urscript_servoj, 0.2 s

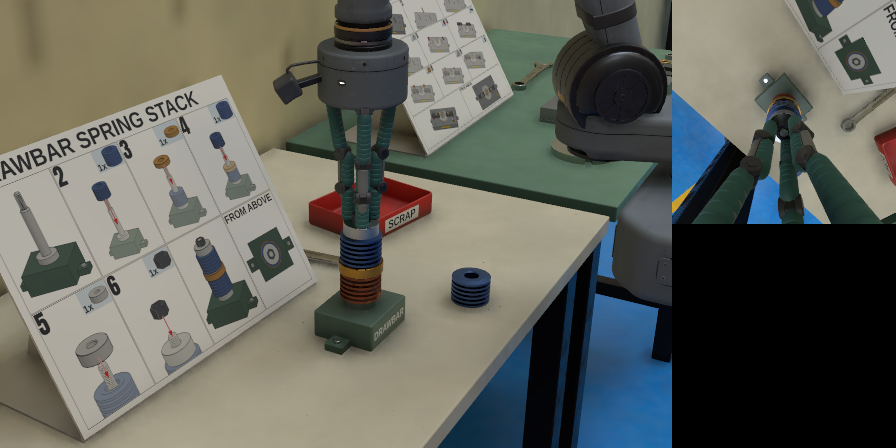R joints -20 -12 9 124 -14 55 106, 441 199 157, 0 0 -100, 100 3 0, 18. Torso joints 751. Camera -71 1151 631, 45 -79 -41, -87 -50 0
servoj([-0.3434, -0.2150, 0.1601, 2.1641, -0.2505, 0.9516, 1.8472])
rq_move(219)
set_torso([0.751])

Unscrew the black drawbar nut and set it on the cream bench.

servoj([-0.3440, -0.2142, 0.1593, 2.1553, -0.2541, 0.9636, 1.8460])
rq_move(255)
